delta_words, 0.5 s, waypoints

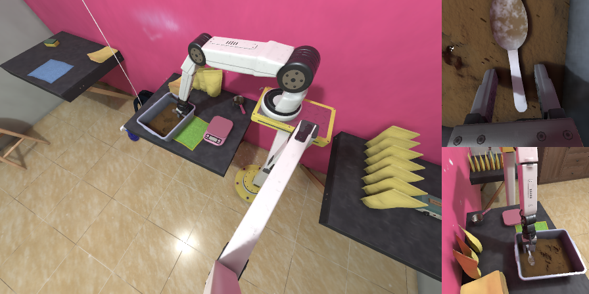R -265 781 642, -32 93 19, 52 0 86, 40. Camera 1426, 0 89 45, 100 0 0

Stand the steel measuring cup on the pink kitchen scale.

R right 7 up 63 away 1 tipaway 0
